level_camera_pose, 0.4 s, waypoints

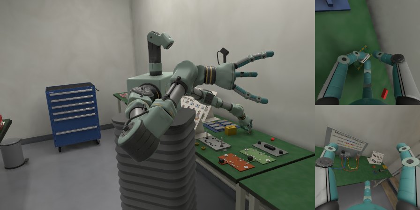R 328 117 767, 99 7 -8, -8 -3 -100, 142, tips 0 -82 147, 71 41 147, -71 41 147. L 683 674 1773, 53 77 37, 63 -64 44, 18, tips 0 22 146, 12 -7 147, -12 -8 147. Base. Camera 1504, -1 24 97, 100 6 0
R582529442599507492492497400142t500500500i500500500m500500500 L671668693553577537563436544018t500500500i500500500m500500500 B500500500

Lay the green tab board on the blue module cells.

L671668693553577537563436544013i496502501m503502500
